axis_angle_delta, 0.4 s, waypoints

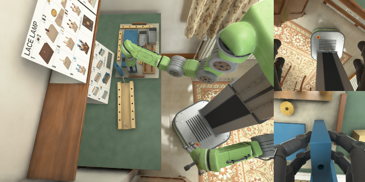R 399 -586 81, 0 0 -100, 44 90 0, 15, tips 18 -15 146, 18 17 146, -18 16 146, -18 -15 146. L 373 117 221, 0 0 -100, 0 -100 0, 126, tips 18 74 147, 18 -74 147, -18 -74 147, -18 74 147. Base. Camera 559 -8 1213, -9 -33 -94, -88 46 -8

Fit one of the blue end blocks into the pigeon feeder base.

right position: 1.4 3.0 5.4; rotation: 0.48 0.54 0.69 0.4; gripper: 0.1; thumb: 0.0 2.5 -1.3; index: 0.0 -3.7 -2.1; middle: 0.0 -3.5 -2.1; ring: 0.0 3.4 -1.9
left position: 0.0 0.0 0.0; rotation: -0.35 -0.93 0.08 0.1
base: 0.0 0.0 0.0
